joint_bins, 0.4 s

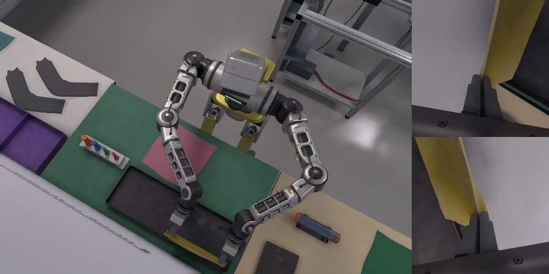R joints 96 -6 -93 47 -120 66 -29, 676 46 172, 69 0 -72, 72 0 69, 2. L joints 106 40 -109 77 73 -51 -43, 673 256 172, 69 1 -72, -72 0 -69, 3. Torso joints 385. Base. Camera 713 153 1382, -34 -14 -93, -48 87 4

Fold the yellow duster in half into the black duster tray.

125 129 126 130 126 126 131 12 127 127 124 128 126 132 131 13 128 128 128 128
